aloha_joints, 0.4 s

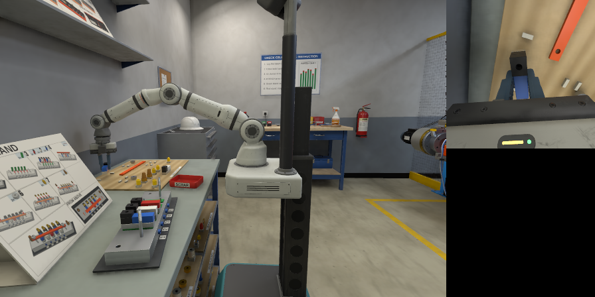R joints -3 60 55 0 65 71, 776 32 62, 0 0 -100, -93 -37 0, 21. Torso joints 527. Base. Camera 89 1102 347, 9 -98 -18, -100 -9 -2
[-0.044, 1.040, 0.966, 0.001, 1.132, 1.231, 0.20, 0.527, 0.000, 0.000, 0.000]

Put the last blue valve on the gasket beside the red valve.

[-0.045, 1.026, 0.957, 0.001, 1.155, 1.231, 0.09, 0.527, 0.000, 0.000, 0.000]
